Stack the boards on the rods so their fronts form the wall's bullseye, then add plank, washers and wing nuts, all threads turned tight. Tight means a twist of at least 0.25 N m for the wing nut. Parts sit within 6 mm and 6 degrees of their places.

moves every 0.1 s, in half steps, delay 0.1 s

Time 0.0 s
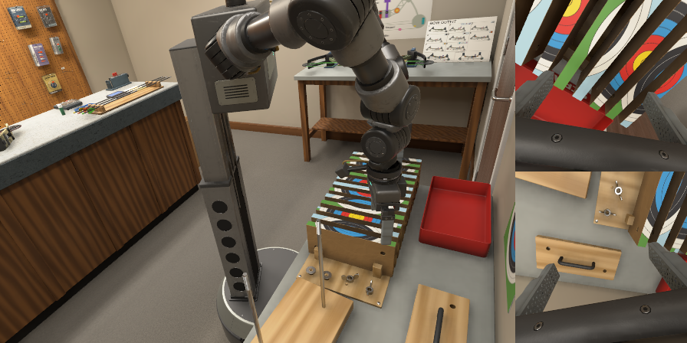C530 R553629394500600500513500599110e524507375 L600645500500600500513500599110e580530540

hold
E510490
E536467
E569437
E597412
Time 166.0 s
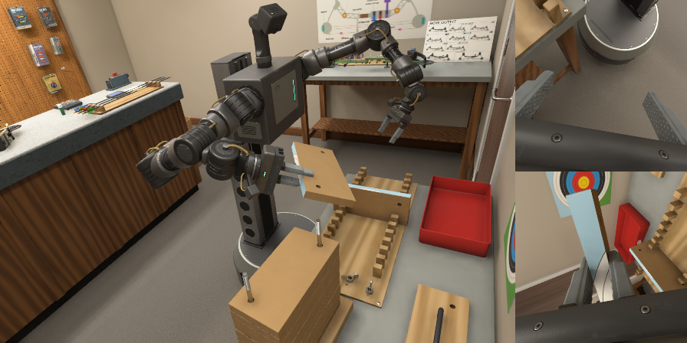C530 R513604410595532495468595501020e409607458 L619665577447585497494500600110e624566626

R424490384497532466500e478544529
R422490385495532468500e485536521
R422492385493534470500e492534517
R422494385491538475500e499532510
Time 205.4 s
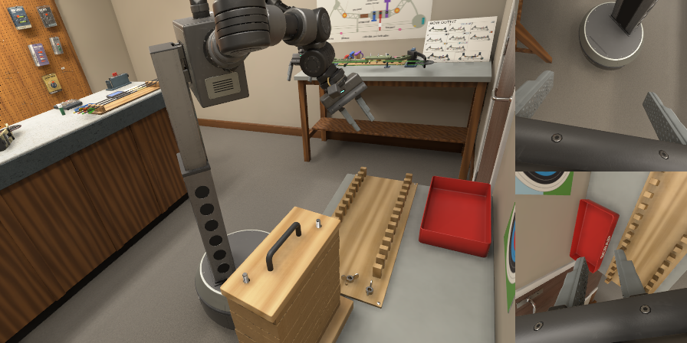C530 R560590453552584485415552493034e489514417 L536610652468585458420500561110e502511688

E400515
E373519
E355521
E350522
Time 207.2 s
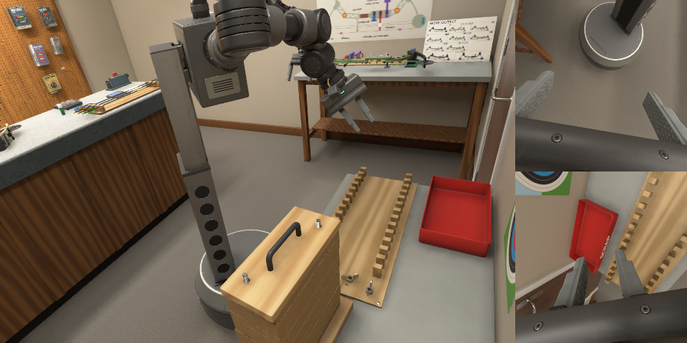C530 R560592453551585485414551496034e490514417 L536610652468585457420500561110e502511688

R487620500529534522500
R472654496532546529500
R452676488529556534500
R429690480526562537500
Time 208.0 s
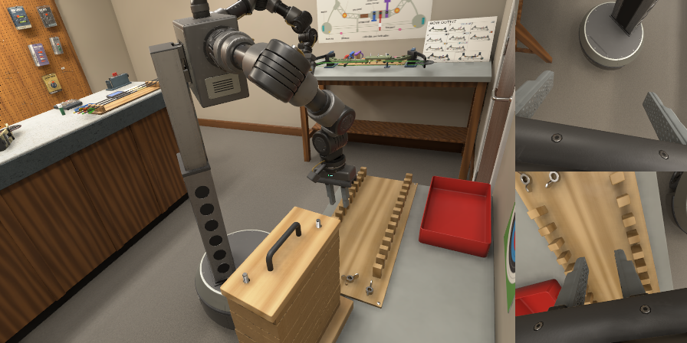C530 R535659445504600494428507569034e506542418 L536610652468585457420500560110e502511688

R414590462495530518500
R441554475494518511500
R473524487
hold
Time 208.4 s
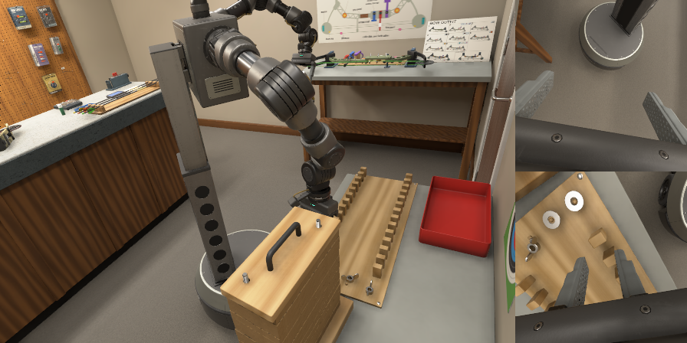C530 R522672440495599491438504578034e506550419 L536610652468585457420500561110e502511688

R500498500500500500500
hold
hold
R487508477501510498511
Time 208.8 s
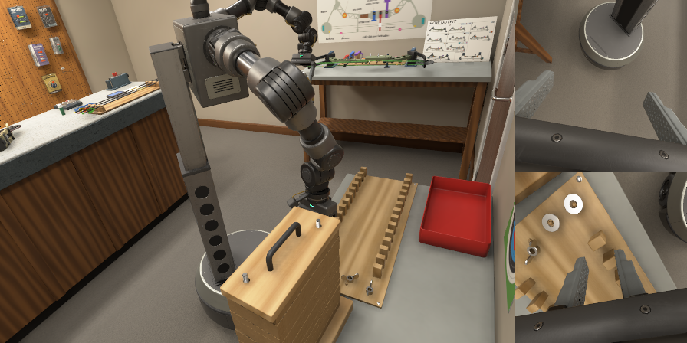C530 R522672440494599491438504579034e506550419 L536610652468585457420500561110e502512688

R474516452502520496500
R464522433503528495500
R465522431506530494500
R470518443505524496500
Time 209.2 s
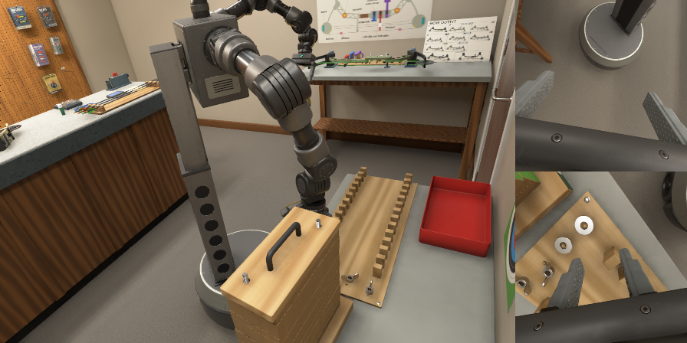C530 R516676428496600494453503588045e504547418 L536610652468585457420500561110e502512688

R476512455502518496500
R487506477
hold
hold
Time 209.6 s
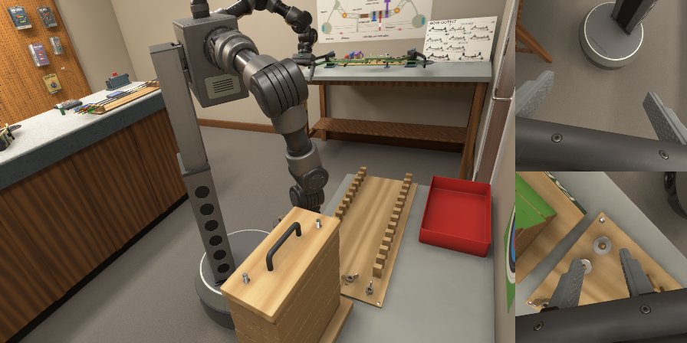C530 R513678423497600495460503591045e503547418 L536610652468585457420500561110e502512688

R500500500500500500500
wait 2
R499534502
R500564500
R497570501
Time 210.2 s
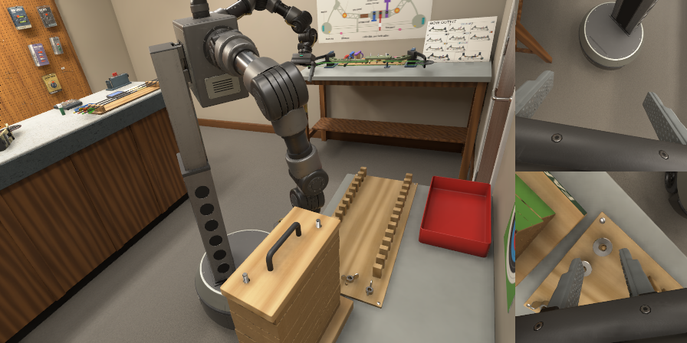C530 R513684423497600496460503592045e504553418 L536610652468585457420500561110e502512688

R499552497
R498526499
R499508502
hold
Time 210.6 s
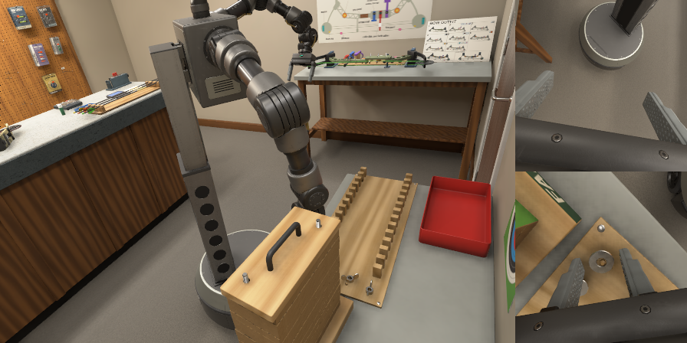C530 R512691422497600495460503591045e504560420 L536610652468585458420500561110e502511688

R499500502500500500460
R500500500500500500460
R500500500500500500460
R500500500500500500460
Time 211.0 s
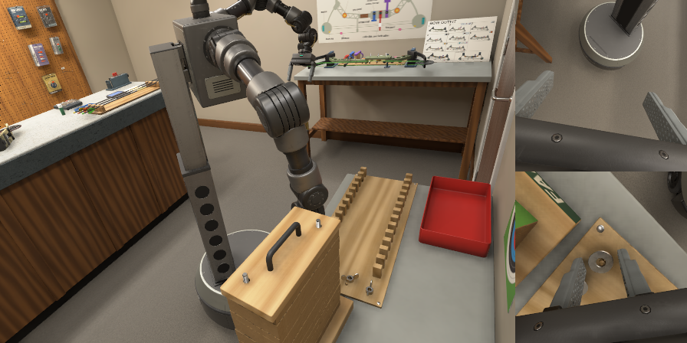C530 R512691422497600495460503591029e504560420 L536610652468585457420500561110e502512688

hold
hold
hold
hold
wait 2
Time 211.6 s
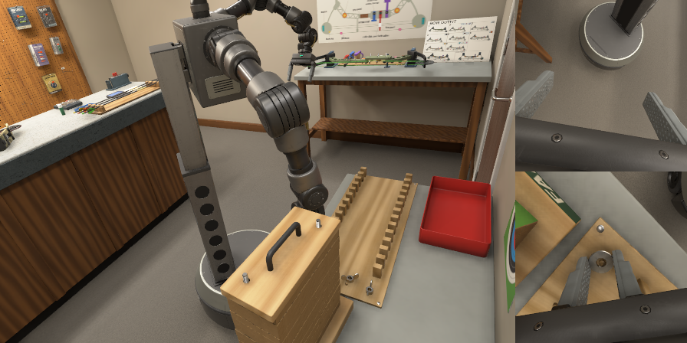C530 R512691422497600495460503591029e504560420 L536610652468585457420500561110e502512688

R500472500
R502442501
R502410501
R503390506
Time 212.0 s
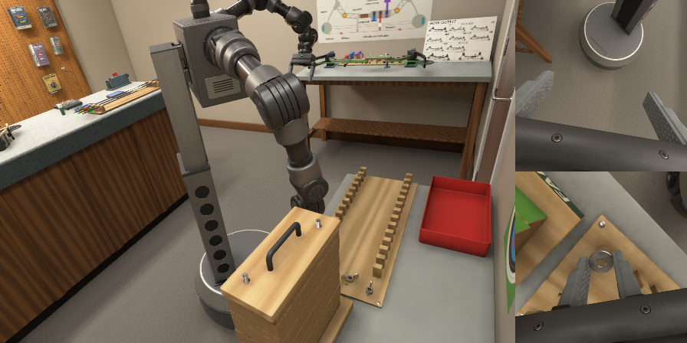C530 R513681423497600495460503592029e504550418 L536610652468585458420500561110e502512688

R507374513
R510368519
R508364515502500501500
R504366509
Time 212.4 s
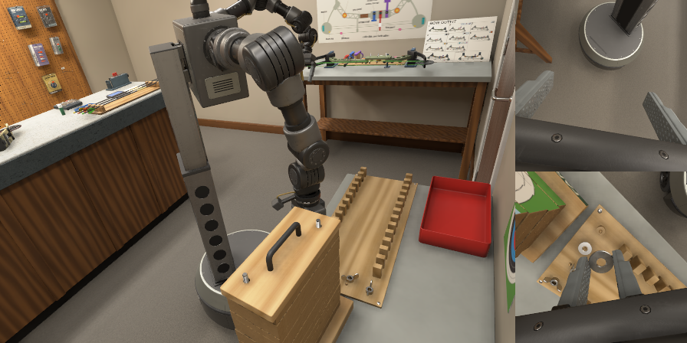C530 R514655425497600495460503591029e501526417 L536610652468585457420500561110e502512688

R501362503e464372519
R500366500504502502500
R500362500
R497366496
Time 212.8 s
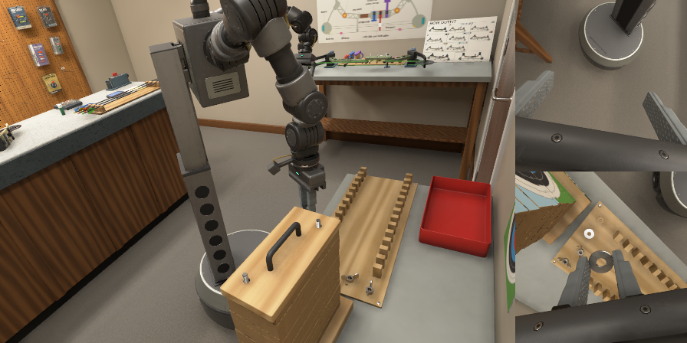C530 R514628426497600496460502592029e494500423 L536610652468585457420500561110e502511688

R486376472
R470396443
R453422411503500499500
R442450393
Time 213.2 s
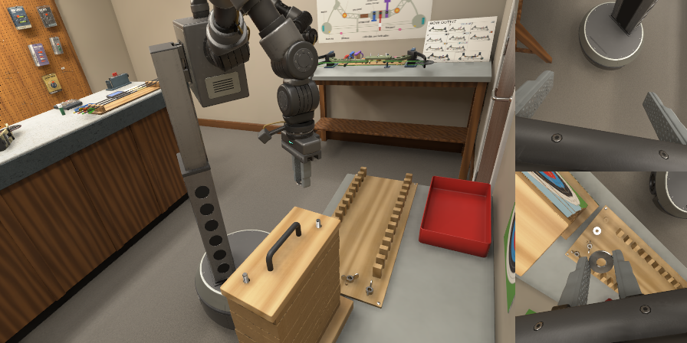C530 R509606416497600497460502592029e483482431 L536610653468584457420500561110e502511688

R438472380
R438484380
R438490380499500502500
R435492381499500502500
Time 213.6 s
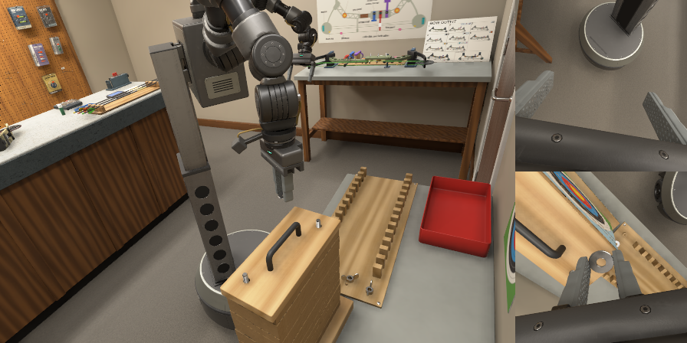C530 R496602392497600498460500592029e476483430 L536610652468585457420500561110e502511688

R435496381
R437496382500500500500
R439498385
R444496394
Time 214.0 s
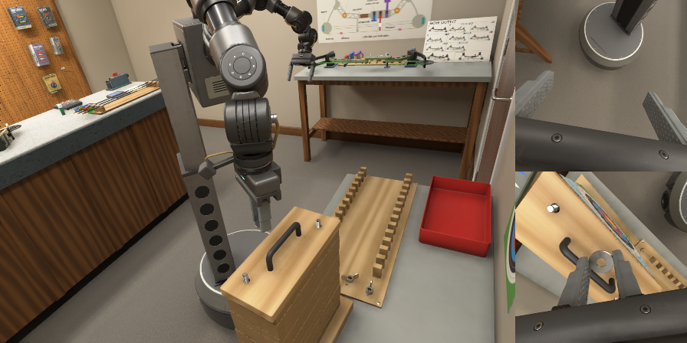C530 R483601368497600499460499592029e474493424 L536610652468585457420500560110e502511688

R456498417
R470498443
R484498471
hold
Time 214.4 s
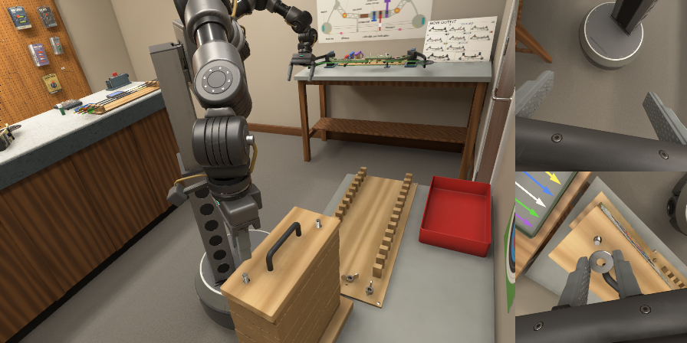C530 R476601355497600499460500592029e473501419 L536610652468585457420500561110e502511688

hold
hold
hold
R499524497
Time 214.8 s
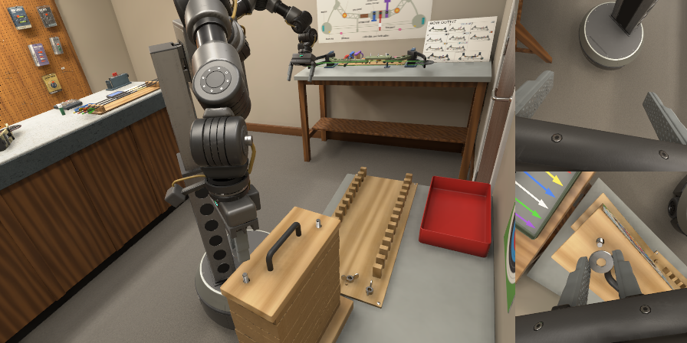C530 R476601355496600498460500592029e473501419 L536610652468585457420500560110e502511688

R497546496
R499556497
R499548497
R500536500
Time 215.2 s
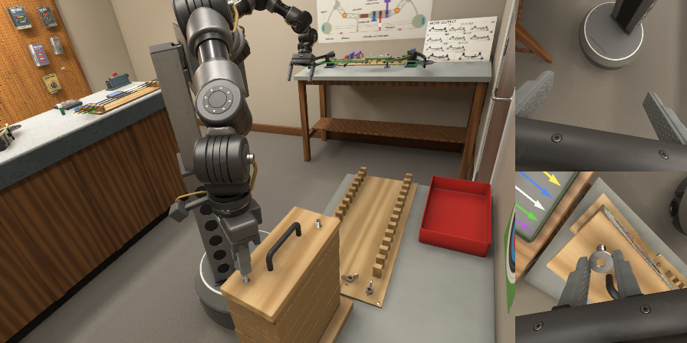C530 R476610355497600499460500592029e473508417 L536610652468585457420500561110e502511688

R500522500499500502500
R499514502
R499514502
R500516500
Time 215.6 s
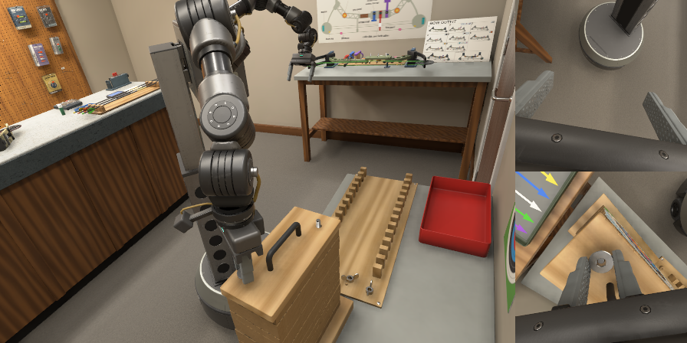C530 R476614355496600498460500592029e473511416 L536610652468585457420500561110e502511688

R500520500
R500518500
R500510500500500500516
hold
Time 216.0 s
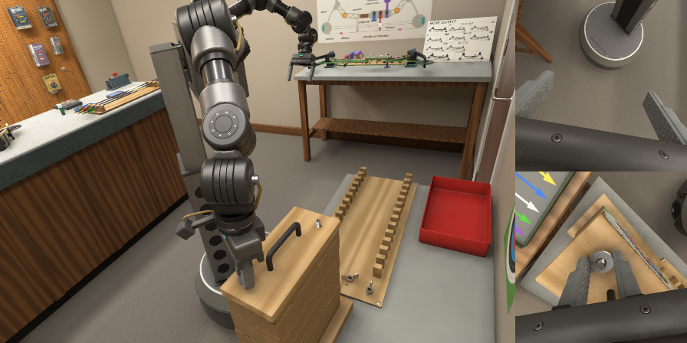C530 R476617355496600498460500592029e473513415 L536610652468585458420500561110e502511688

hold
hold
hold
hold
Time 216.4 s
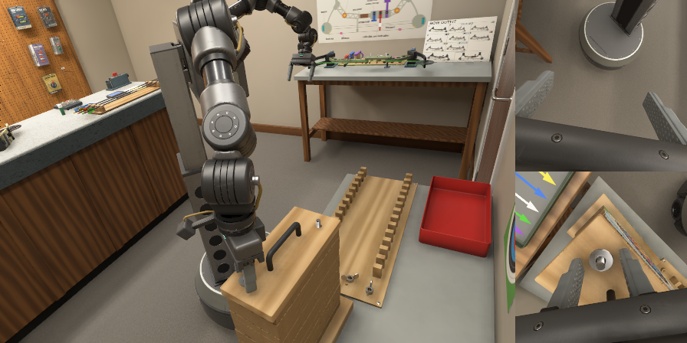C530 R476617355496600498460500592045e473513415 L536610652468585457420500561110e502511688

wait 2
R499476502
R503450504
R514430521
R532428545e514418533
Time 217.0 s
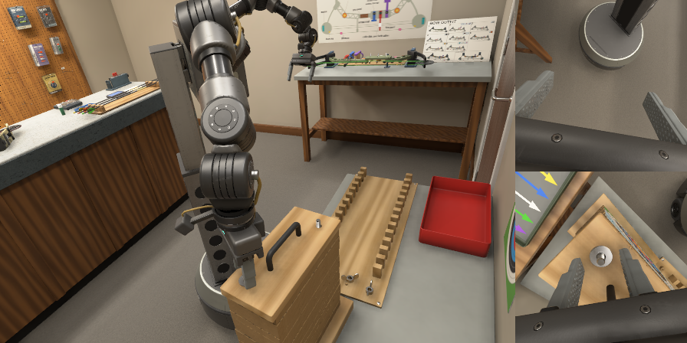C530 R477611355496600498460500592045e473506417 L536610652468585458420500561110e502511688

R555448575
R573474596500502500500
R582496608
R584504609501502498500
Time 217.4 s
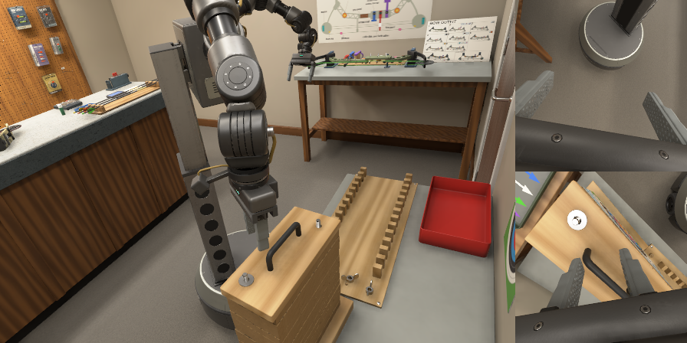C530 R488602371496600498461501592045e477491425 L536610652468585457420500561110e502511688

R583506611501502498500
R583504611501504498500
R580504612500504500500
R581506610
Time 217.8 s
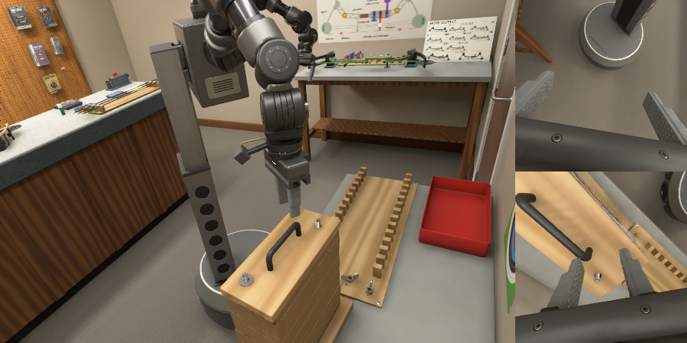C530 R505603393496600497463501593045e481485429 L536610652468585458420500561110e502511688

R580516607500502500500
R575534600
R558570577500502500500e556550480
R541604554501502498500e558580465
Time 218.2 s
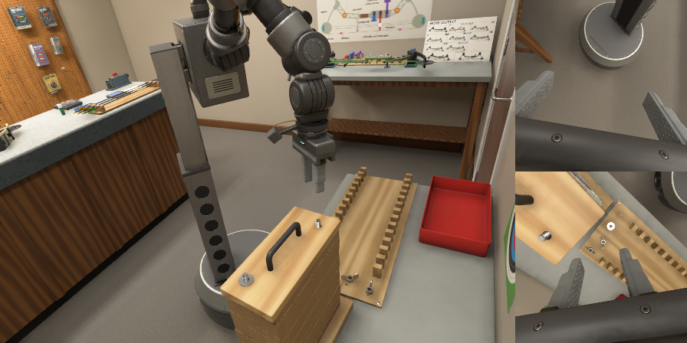C530 R519607411496600497464502593045e487486429 L536610653468585457420500561110e502511688

R524628531501504498500
R514636517
R503638506498502499500
R501634503498502499500
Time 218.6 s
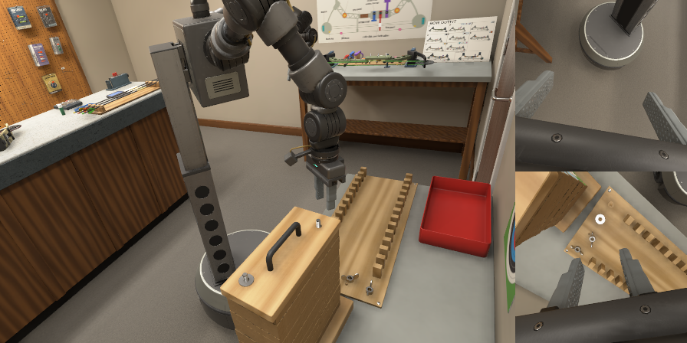C530 R525634419496600497466501594045e500512420 L536610652468585458420500561110e502511688

R497632501498502499500
R496634498498502499500
R493628492498502499500
R492618486
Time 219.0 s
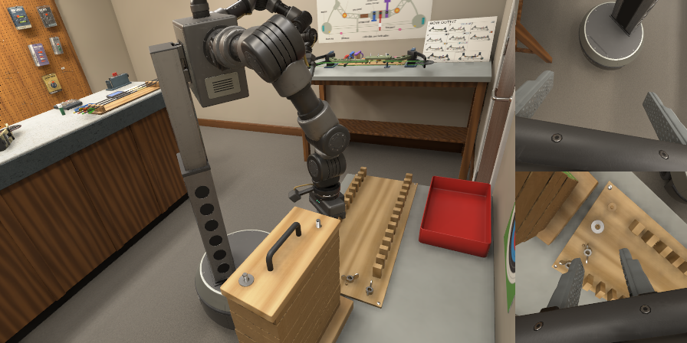C530 R525661419496600497467502595045e504536417 L536610652468585457420500560110e502511688

R490592485
R489560487
R493528492
hold
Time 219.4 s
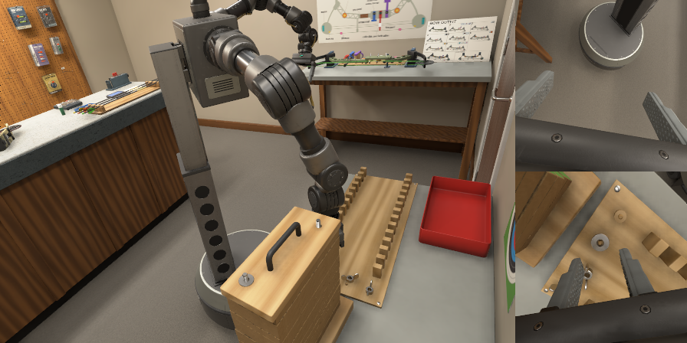C530 R523678417496600496468502595045e504549418 L536610652468585458420500561110e502511688

R500500500
hold
hold
R501532498
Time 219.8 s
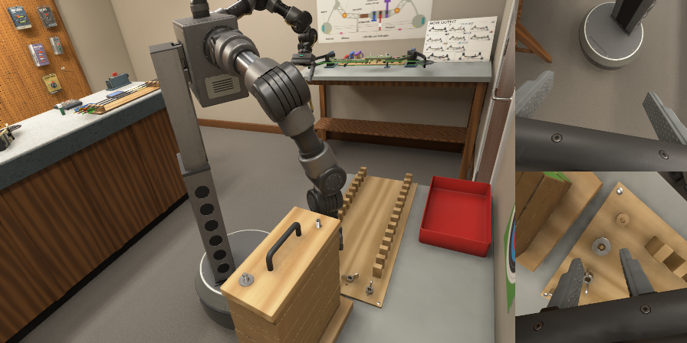C530 R523678417496600496468503595045e504550418 L536610652468585457420500561110e502511688

R502560496
R500568500
R503550499
R500528500
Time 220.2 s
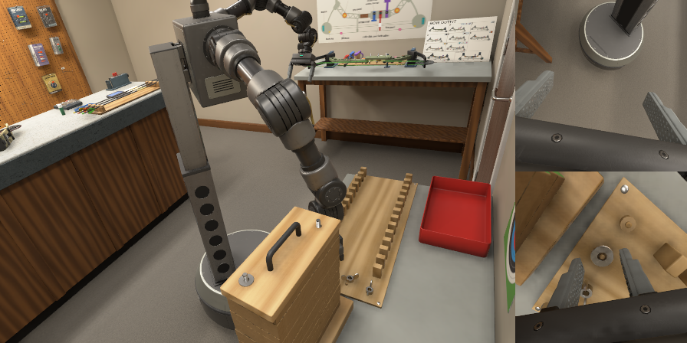C530 R523690416496600496468502595045e504561420 L536610652468585458420500561110e502511688

R499510502
hold
R499500502498500499460
R500500500500500500460
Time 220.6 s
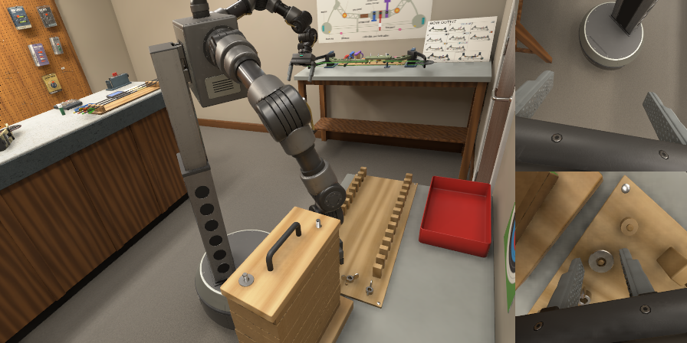C530 R523691416497600496468503595045e504562421 L536610652468585457420500561110e502511688

R500500500500500500460
R500498500500500500470
R500498500
hold
R500500500
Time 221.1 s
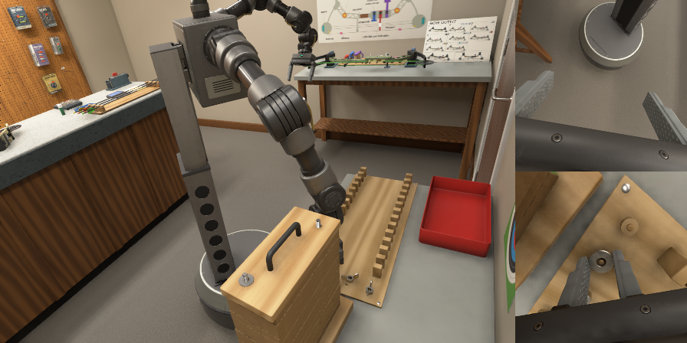C530 R523691416497600496468503595029e504562421 L536610652468585457420500561110e502511688

hold
hold
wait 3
R500476500
R500448500
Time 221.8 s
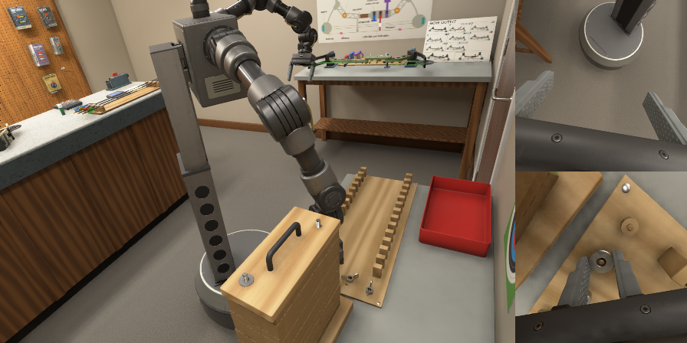C530 R523690416497600496468503595029e504561420 L536610652468585457420500561110e502511688

R502416501
R502398505
R508384511
R512376516502500501500
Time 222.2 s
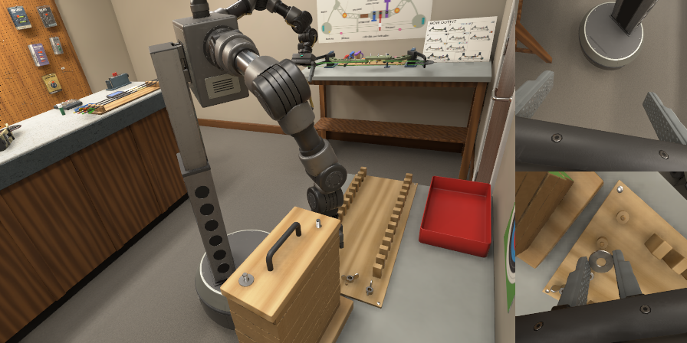C530 R524674417497600495468504595029e504548418 L536610652468585457420500561110e502511688

R512374516
R506372510504500502500
R503374504
R502370501
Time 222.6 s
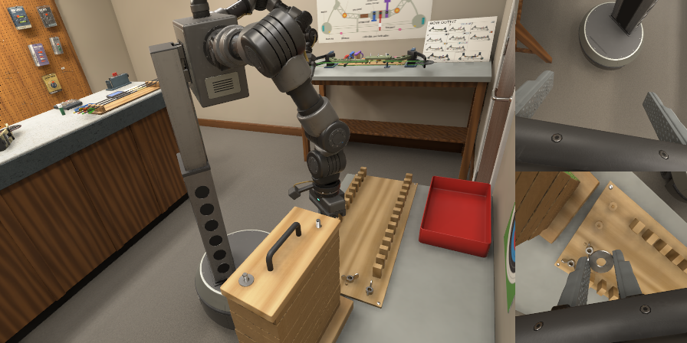C530 R526645419497600496468502595029e502518419 L536610652468585457420500561110e502511688

R500374500
R498374495502502501500
R492382473
R484394446504500502500
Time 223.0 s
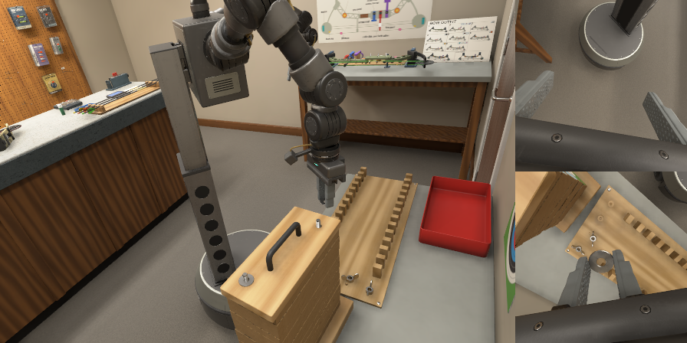C530 R525623419496600497468502595029e498501423 L536610652468585457420500561110e502511688

R477412417
R471430402
R471446398
R473458403500500500500
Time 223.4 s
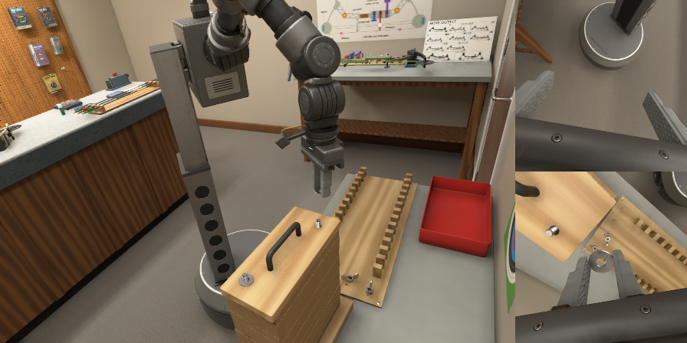C530 R520606402496600499468500595029e490488428 L536610652468585457420500561110e502511688

R478472422
R486482447
R493492471
hold
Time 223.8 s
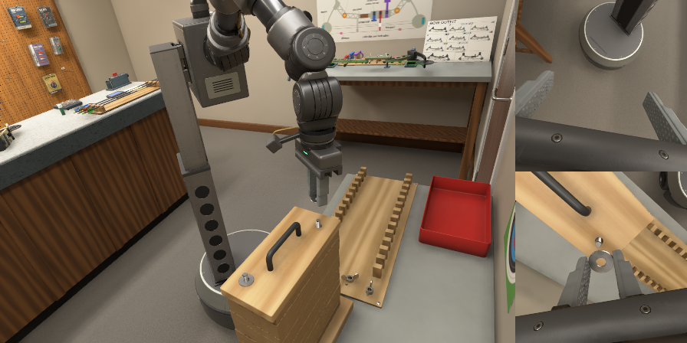C530 R516601388496600499468500595029e488488428 L536610652468585457420500561110e502511688

hold
hold
hold
R500522500
R500544500501500498500
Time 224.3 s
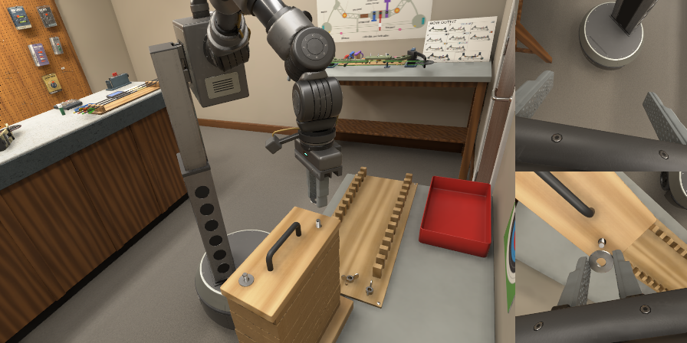C530 R516601387496600498468500595029e488489428 L536610652468585457420500561110e502511688

R500556500
R498548499
R498536499
R499522502
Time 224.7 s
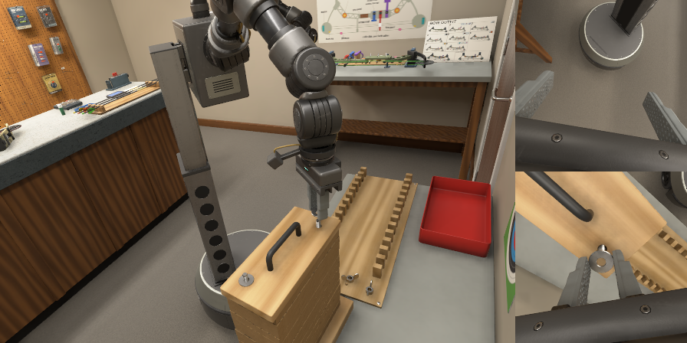C530 R516610387496600499468500595029e489494424 L536610652468585457420500561110e502511688

R499514502
R499512502
R500516500
R500520500
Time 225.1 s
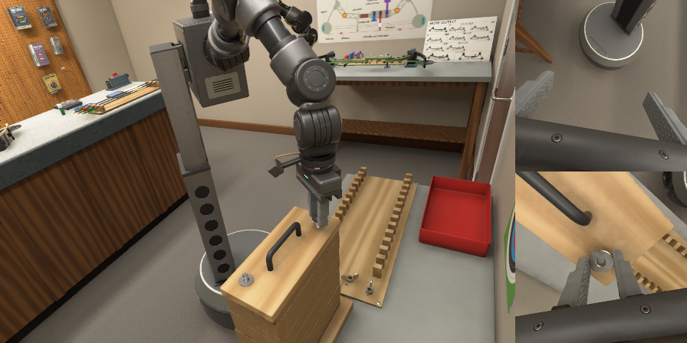C530 R516614388496600499468500595029e490498423 L536610652468585457420500561110e502511688

R500518500
R500510500500500500515
hold
hold
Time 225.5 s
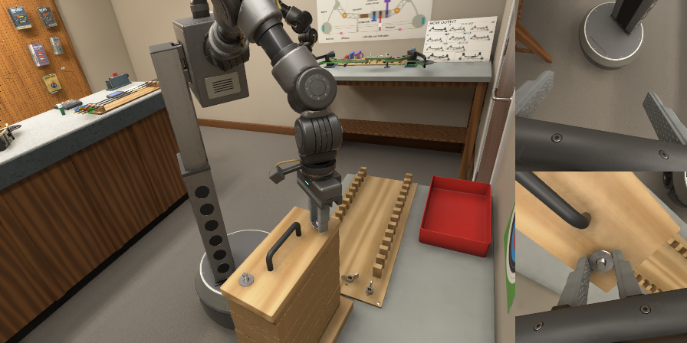C530 R516617387496600499468500595037e490500422 L536610652468585458420500561110e502511688

hold
hold
hold
R500476500500500500490
R505454507
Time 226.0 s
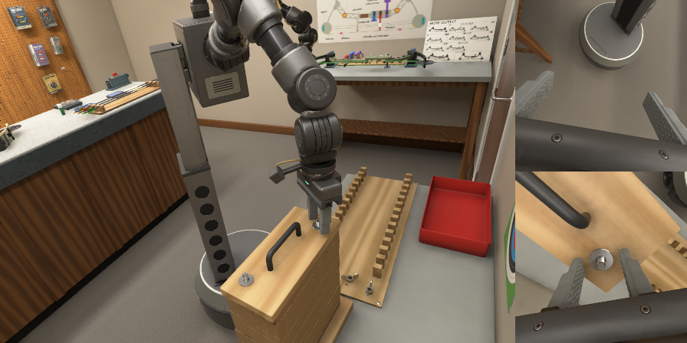C530 R516617387496600499468500595044e490500422 L536610652468585457420500561110e502511688

R529454534500504500500
R559474568500506500500
R581494590500510500500
R588512593501512498500e540510506
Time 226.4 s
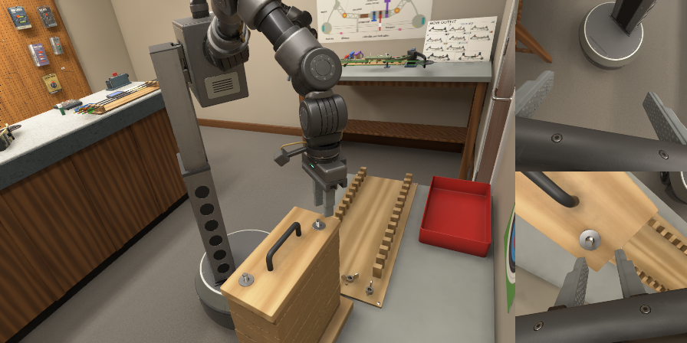C530 R522610394497600499470500595034e490494425 L536610652468585457420500561110e502511688

R581546585501514498500
R565580569501514498500
R545608547501512498500
R526624528502512496500
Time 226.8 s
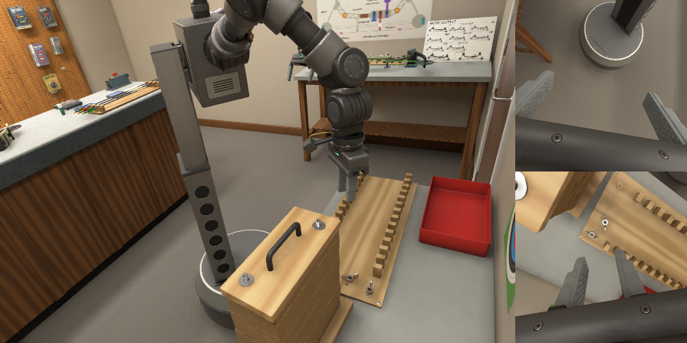C530 R539620412497600499480500598034e501506423 L536610653468585457420500561110e502511688

R511632513501514498500
R508636507499514497500
R504634502499514497500
R498634499500512496500
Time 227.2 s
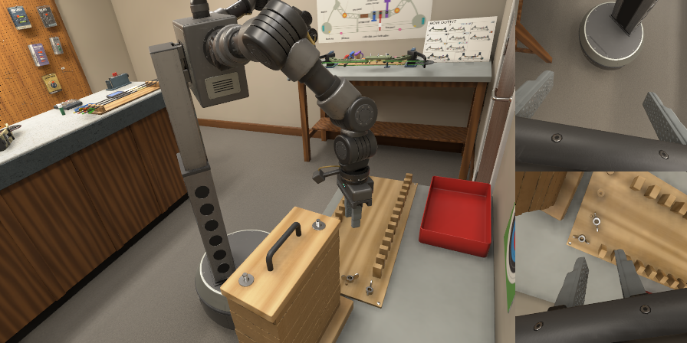C530 R542647415498600500489500599034e505531418 L536610652468585458420500561110e502511688

R493626492499512497500
R489616487499510497500
R490592485
R492562486498502499500
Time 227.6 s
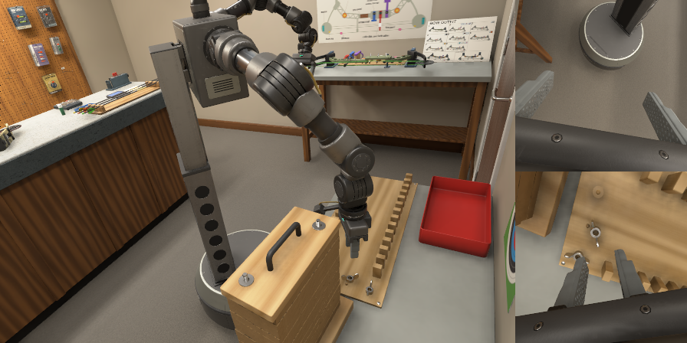C530 R541670414500600501497499600034e506548419 L536610652468585457420500560110e502511688

R495530493
hold
hold
hold
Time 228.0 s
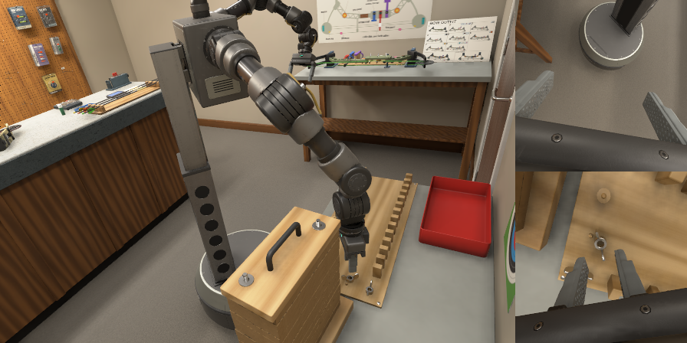C530 R540678412500600500498500600034e506556420 L536610652468585457420500561110e502511688

hold
R501524498500502500500
R504548497
R504562500500502500500
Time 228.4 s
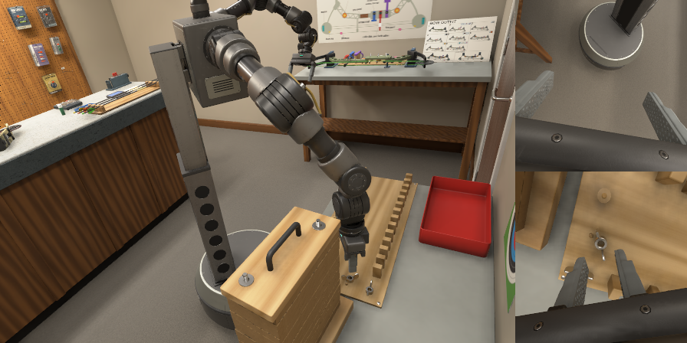C530 R540681412500600500499500600034e506561421 L536610652468585457420500561110e502512688

R503558499
R500548500
R500534500
hold
